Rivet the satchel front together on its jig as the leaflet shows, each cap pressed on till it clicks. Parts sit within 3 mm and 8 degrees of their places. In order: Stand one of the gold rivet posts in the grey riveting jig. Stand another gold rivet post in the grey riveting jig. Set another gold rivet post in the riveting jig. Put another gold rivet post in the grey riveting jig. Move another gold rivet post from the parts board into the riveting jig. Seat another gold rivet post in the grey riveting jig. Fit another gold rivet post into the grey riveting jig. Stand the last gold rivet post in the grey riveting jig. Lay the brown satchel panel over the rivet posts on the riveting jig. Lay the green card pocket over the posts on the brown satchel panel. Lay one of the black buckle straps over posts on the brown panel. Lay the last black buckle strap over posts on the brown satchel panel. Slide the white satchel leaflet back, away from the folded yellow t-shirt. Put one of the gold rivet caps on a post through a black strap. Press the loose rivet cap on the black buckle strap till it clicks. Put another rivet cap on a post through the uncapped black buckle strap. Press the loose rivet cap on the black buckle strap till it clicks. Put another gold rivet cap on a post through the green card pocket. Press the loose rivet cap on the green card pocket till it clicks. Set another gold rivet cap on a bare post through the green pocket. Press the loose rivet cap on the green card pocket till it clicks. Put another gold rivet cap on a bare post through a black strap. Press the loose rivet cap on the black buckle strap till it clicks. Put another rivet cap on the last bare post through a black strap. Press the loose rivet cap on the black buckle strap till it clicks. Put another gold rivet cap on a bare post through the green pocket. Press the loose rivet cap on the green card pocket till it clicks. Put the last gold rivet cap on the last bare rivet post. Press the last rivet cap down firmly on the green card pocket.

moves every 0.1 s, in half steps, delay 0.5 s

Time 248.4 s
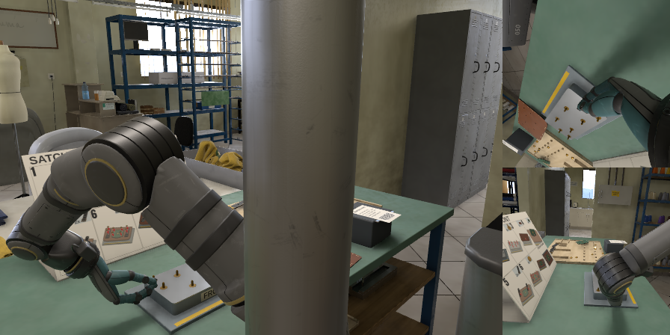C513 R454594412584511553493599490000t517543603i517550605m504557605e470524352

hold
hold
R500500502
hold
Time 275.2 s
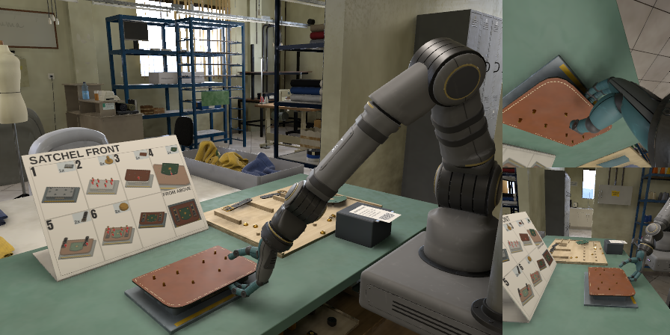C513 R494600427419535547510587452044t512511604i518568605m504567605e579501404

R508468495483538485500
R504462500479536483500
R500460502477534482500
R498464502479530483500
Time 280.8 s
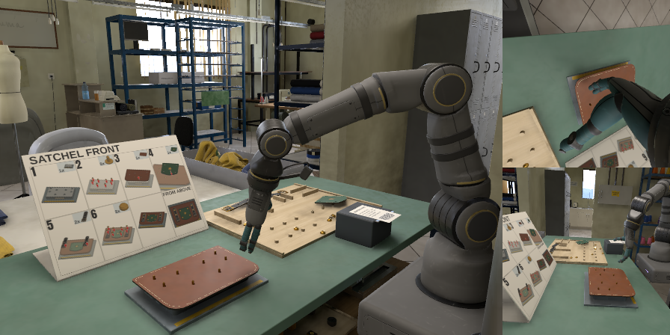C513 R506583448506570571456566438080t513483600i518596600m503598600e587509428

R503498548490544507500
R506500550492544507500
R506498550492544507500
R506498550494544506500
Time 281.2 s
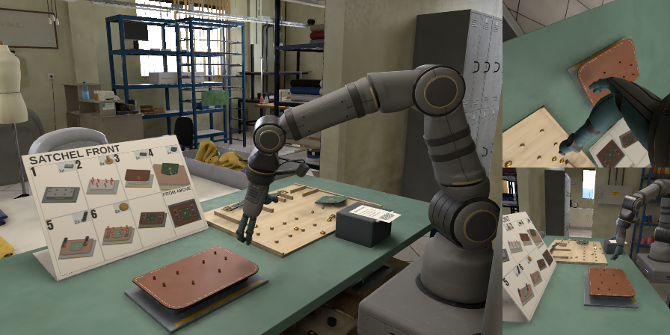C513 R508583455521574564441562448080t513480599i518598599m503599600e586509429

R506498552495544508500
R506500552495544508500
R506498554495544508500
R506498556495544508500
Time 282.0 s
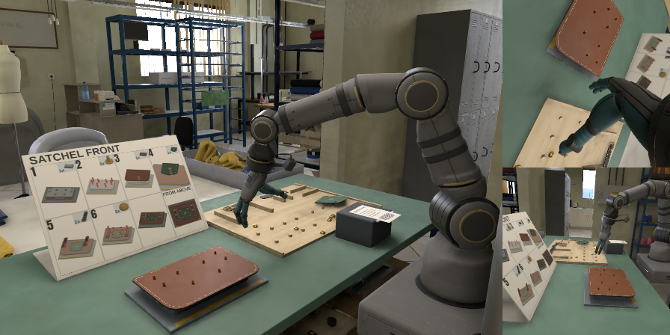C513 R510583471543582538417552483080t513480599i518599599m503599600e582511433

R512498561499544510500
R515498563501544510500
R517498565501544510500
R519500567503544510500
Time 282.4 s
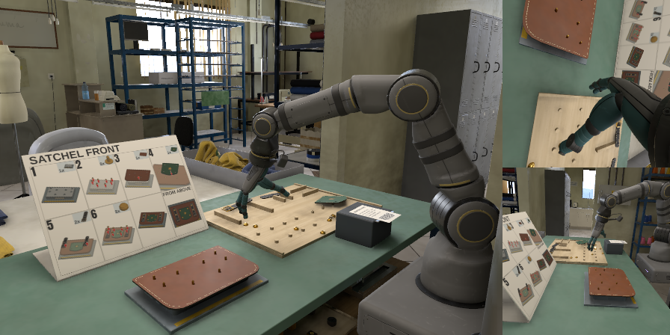C513 R511583480547585523412547505080t513480599i518599599m503599600e580512435

R521500567503544510500e487510509
R523500567503544510500
R527498568505544510500
R529498570505544510500
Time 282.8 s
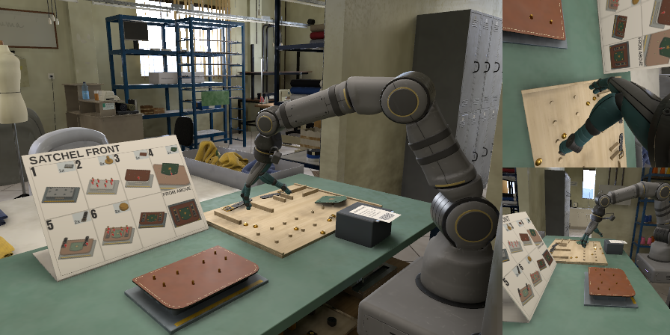C513 R513583490547588510414542529080t513480599i518599599m503599600e578513438

R531498570505544510500
R535500570507544510500
R539500569507544508500
R543498569509544507500
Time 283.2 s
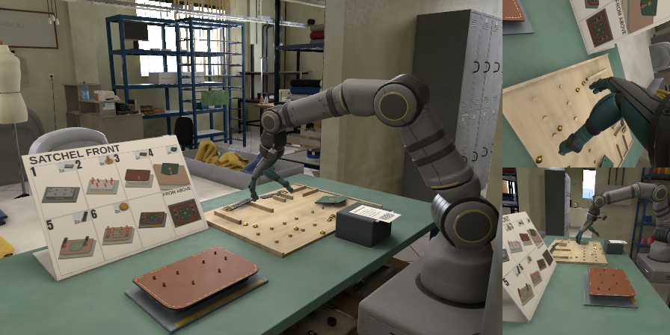C513 R517583503541591497425536555080t513480599i518599599m503599600e575516441

R545498571507544508500
R549498569509544507500
R555500568508544505500
R557500566510544503500
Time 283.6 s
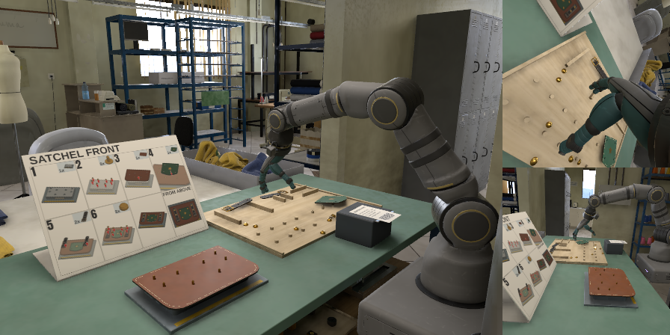C513 R522583514535593490439531573080t513480599i518599599m503599600e574517443

R559500564510544503500
R563500562510544503500
R562500558508542503500
R545498539506528502500
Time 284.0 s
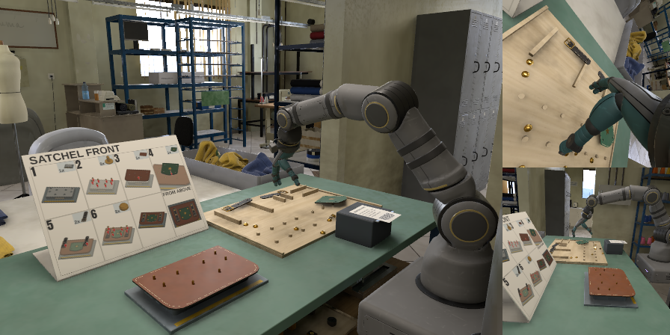C513 R531583528526595485463524590080t513480599i518599599m503599600e572519447

R524500520
hold
hold
R500498500500500500500
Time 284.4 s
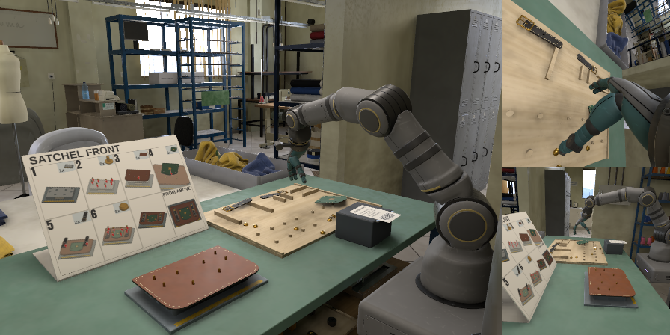C513 R541583539520597484488518598080t513480599i518599599m503599600e571522451

R504498502500504500500
R525498518504516502500
R551500538508530501500
R572500551510540501500e489518521
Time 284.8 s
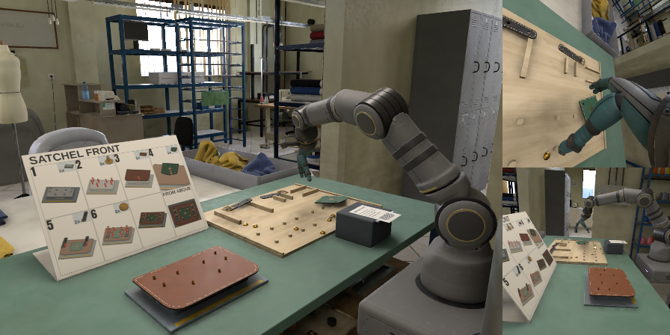C513 R545583543518597484497516599080t513480599i518599599m503599600e571523452

R580500550510544501500e490522525
R584500546510544499500
R585502542510544499500
R581518542510540497500
R575540543508536497500
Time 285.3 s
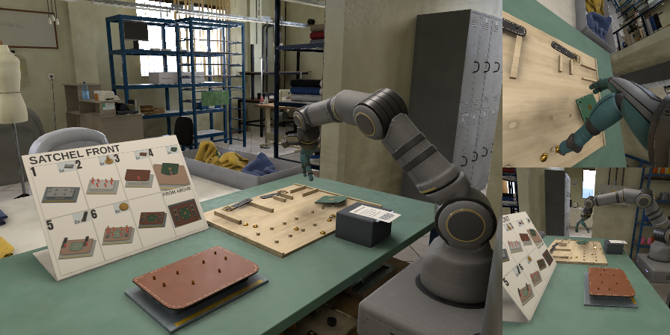C513 R549583545516598485506514599080t513480599i518599599m503599600e570523454

R555564538506522498500
R534578532502512500500
R518572521
R509554515
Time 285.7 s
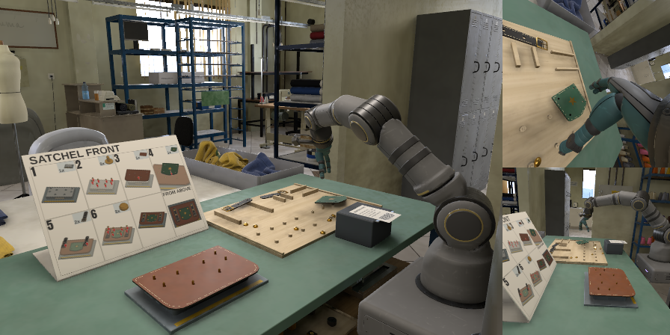C513 R565583555512598487535508593080t513480599i518599599m503599600e569528460

R505528508
hold
hold
hold
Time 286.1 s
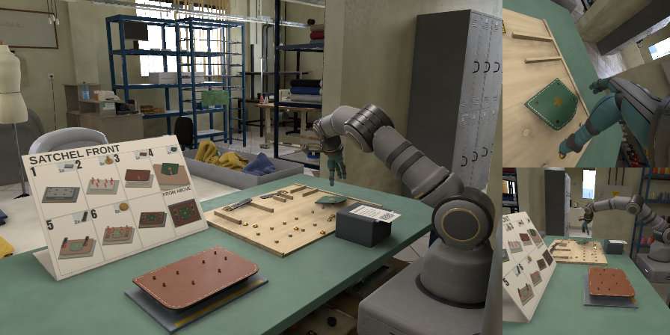C513 R575594561511599488548505588080t513480599i518599599m503599600e568535466

hold
hold
hold
hold
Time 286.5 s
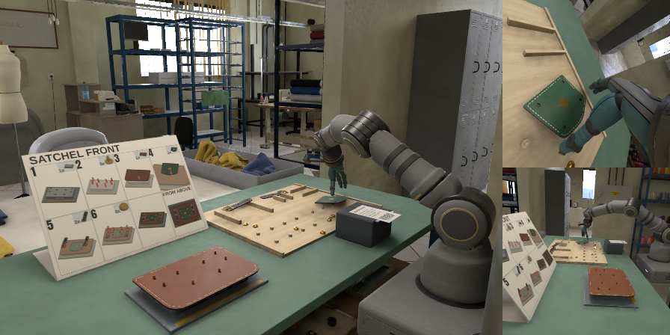C513 R575600563511599488548505588080t513480599i518599599m503599600e568536467

hold
R500500500
hold
hold
R500464500
R500436500
R502436500
hold
R502492500500500500500
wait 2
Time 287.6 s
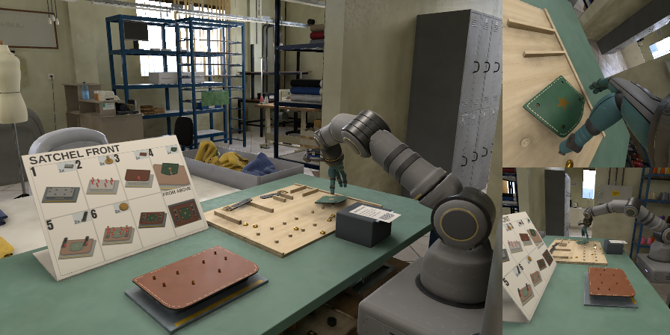C513 R575595563511599488548505588080t513480599i518599599m503599600e569534466

hold
B500507500
B500517501
R496498498 B500521501
B500513500
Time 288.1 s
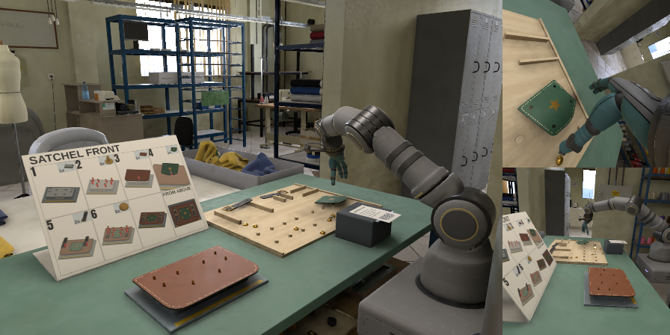C513 R575591562511599489548505588080t513480599i518599599m503599600e569533466

hold
hold
hold
hold
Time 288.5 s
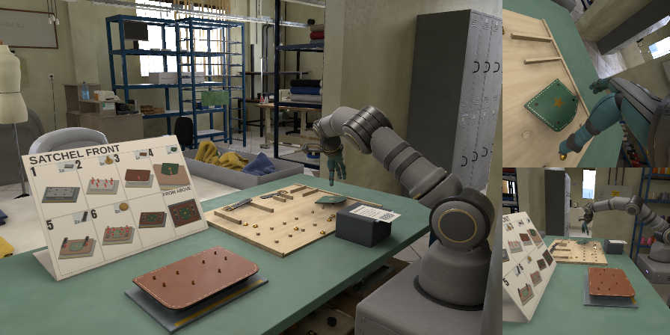C513 R572591560511599488548505588080t513480599i518599599m503599600e567533464

hold
hold
R506510506
R511522513
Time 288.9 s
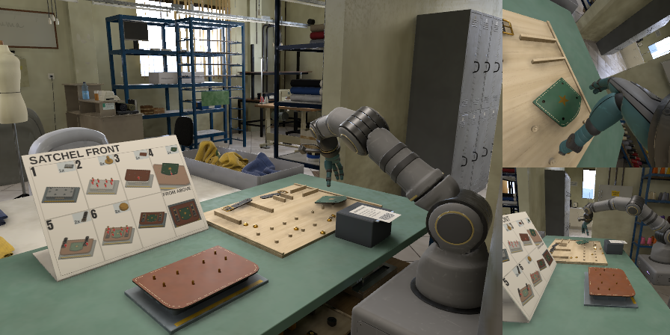C513 R571591558511599489548505588080t513480599i518599599m503599600e565533462

R518536521500502502500
R520540525
R520536521
R515526517502500502500
R509516509
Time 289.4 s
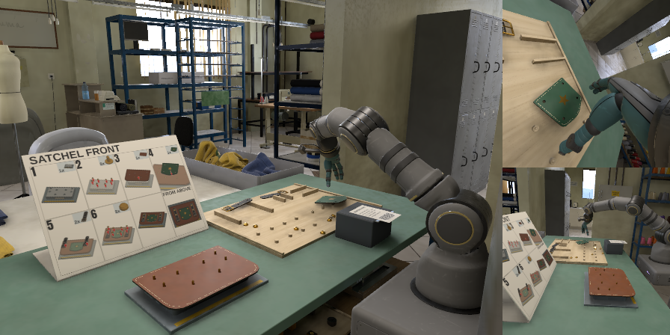C513 R571591558511599489548505588080t513480599i518599599m503599600e565533462

R504506504
hold
hold
hold
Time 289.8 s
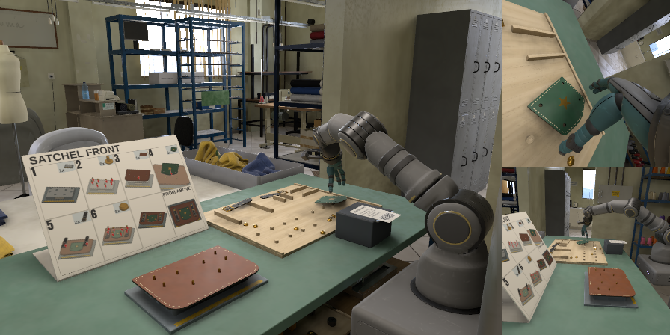C513 R574597562510599488548505587080t513480599i518599599m503599600e566537466

hold
hold
R494508502
R488518505
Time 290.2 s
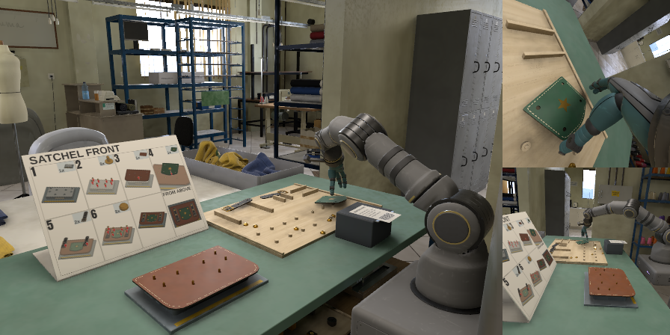C513 R575599563509599489548505587080t513480599i518599599m503599600e566538467

R483530509
R483534509
R488534507
R492528505
R498522502
R500514500
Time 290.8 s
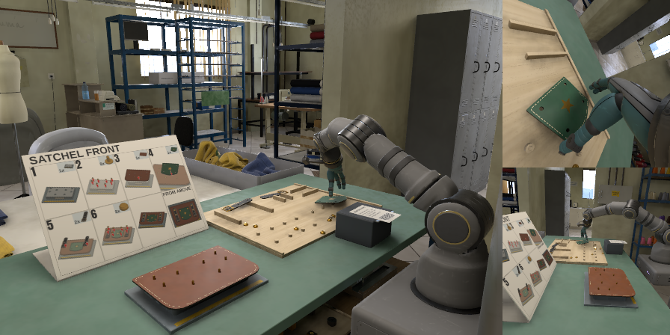C513 R574601564509599489548505587080t513480599i518599599m503599600e566539467

R500508500
hold
hold
hold
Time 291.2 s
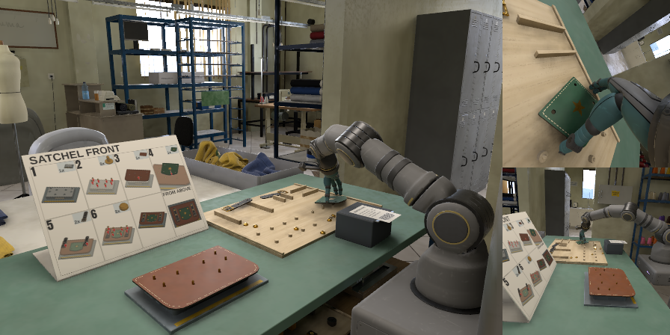C513 R572607565509599489548505587080t513480599i518599599m503599600e565542469

Rt500503502i500496503m500496502
Rt500506503i500493504m500491505
Rt500506503i500491505m500494503
Rt500508504i500492504m500494503
Rt500503501i500498501m500494502
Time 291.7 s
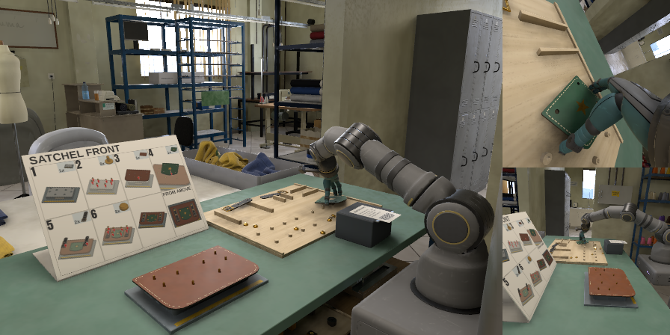C513 R572609565509599489548505587080t513480599i518599599m503599600e565543470

Rt500506502i500495502m500498500
R500502498498500500500t500510503i500493503m500499500
Rt500514504i500491503m500497500
hold
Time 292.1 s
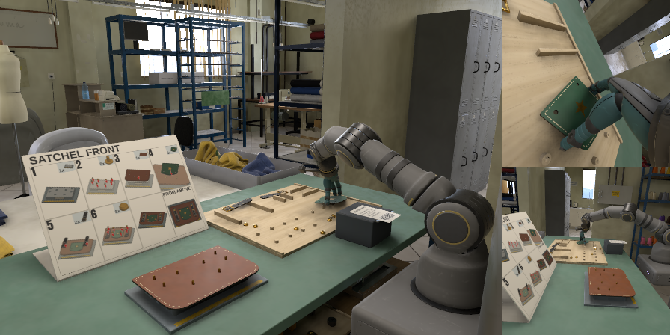C513 R572608565509599490548505587080t513485601i518593603m503594603e565543469

Ri499490503
Rt501512503
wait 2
R502496500
R502488500
R502476500
R500470500
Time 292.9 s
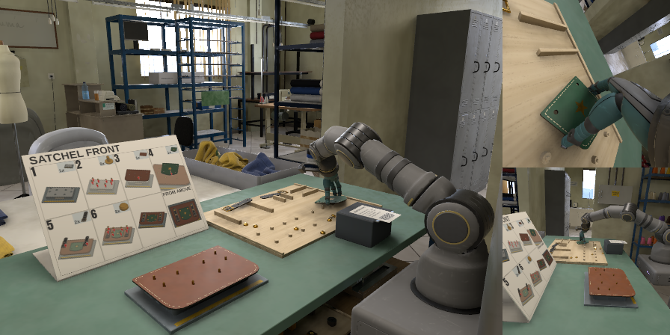C513 R572608565509599489548505587080t513487602i518592603m503592604e565543469

R500472500
R500480500
R500488502
hold
hold
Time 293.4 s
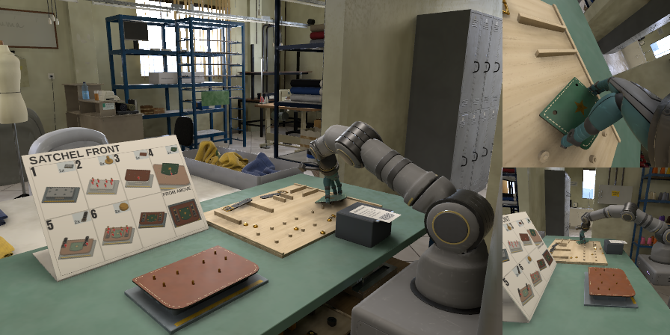C513 R572606565509599489548505587080t513487602i518592603m503592604e565542469

Rt499511503
hold
R500498500
hold
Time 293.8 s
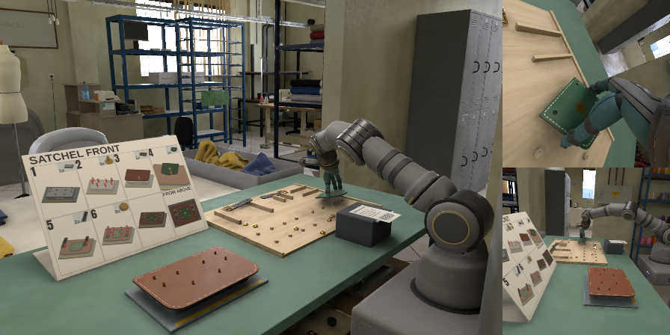C513 R572603565509599489548505587080t513487602i518592603m503592604e566541469

R500496500
R500486500
R500468500
R498442496
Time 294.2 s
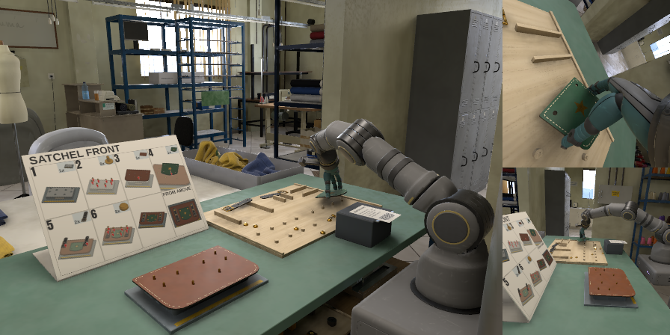C513 R572602565509599489548505587080t512487602i518592603m503592604e566541469

R493424486500502500500
R475434458502504502500
R457460425504508502500
R441486402504508504500
R438494396504510504500
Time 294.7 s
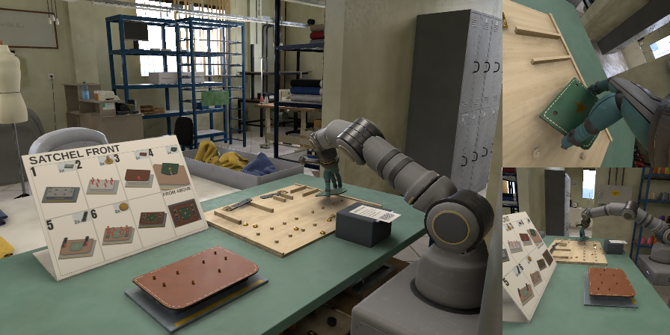C513 R572600565509599489548505587080t512487602i518592603m503592604e566540469

R438498394504510504500t501511503
R438500394504510504500e475476408
R436502394504510504500
R436502394502510504500
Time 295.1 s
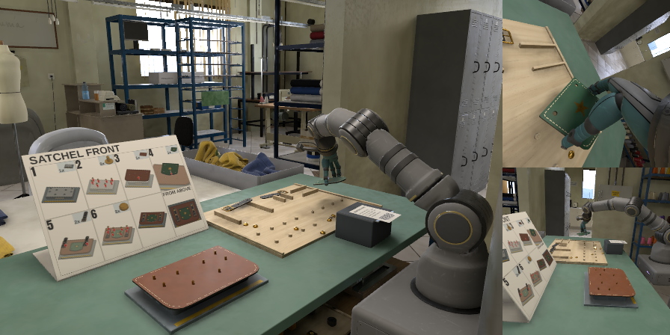C513 R568589559508599490550504586080t512487602i518592603m503592604e565533462

R436500394502510502500
R436500394504510502500
R436500394504510502500
R436500394504510504500
